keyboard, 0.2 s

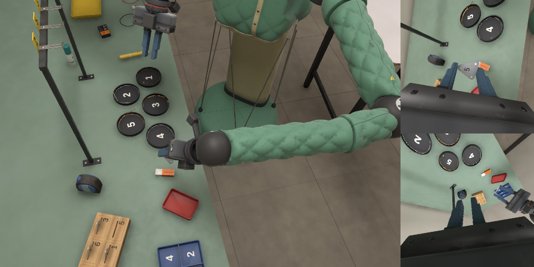R -122 694 720, -19 84 -50, 93 -2 -37, 18. L -59 843 468, -56 76 33, 82 55 12, 41. Camera 1853, 3 84 54, 100 -4 0

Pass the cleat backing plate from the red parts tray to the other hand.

R> d4 r4 s9 k5 q1 j2 L> a6 r20 w16 i5 q3 j6 x3
